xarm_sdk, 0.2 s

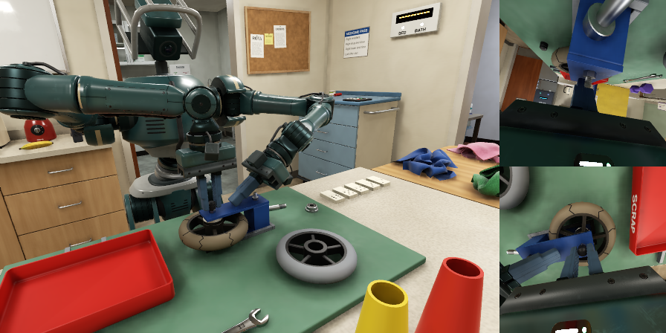R 460 -35 107, 0 0 -100, 1 -100 0, 17. L 462 22 100, 0 -83 -56, 100 1 0, 0. Base. Camera 970 -215 360, -83 46 -31, 49 87 -5
right.set_servo_cartesian([460.0, -34.8, 107.1, 179.9, 0.0, 0.4])
right.set_gripper_position(129)
left.set_servo_cartesian([462.0, 21.6, 99.8, -179.8, 55.8, 90.5])
left.set_gripper_position(0)
base.move(0.0, 0.0, 0.0)

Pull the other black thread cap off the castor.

right.set_servo_cartesian([461.9, -34.2, 107.1, 179.9, 0.1, 0.4])
right.set_gripper_position(0)
left.set_servo_cartesian([461.1, 22.1, 91.9, -179.0, 55.0, 91.1])
left.set_gripper_position(3)
base.move(0.0, -0.1, 0.0)
